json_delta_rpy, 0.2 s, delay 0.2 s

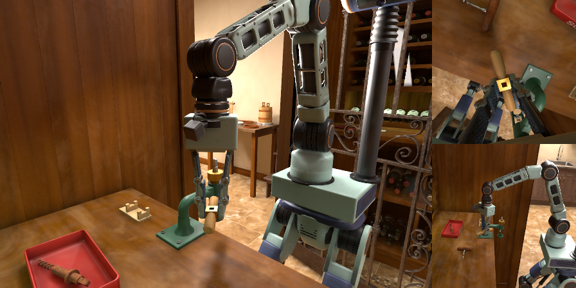R 500 14 103, 1 0 -100, 66 -76 1, 23. Base. Camera 821 350 338, -69 -69 -23, -71 71 0

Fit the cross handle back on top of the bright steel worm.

{"arm": {"position": {"x": -13.7, "y": -12.3, "z": 22.1}, "rotation": {"roll": 0.0, "pitch": -0.2, "yaw": 7.7}, "grip": 0.00}}
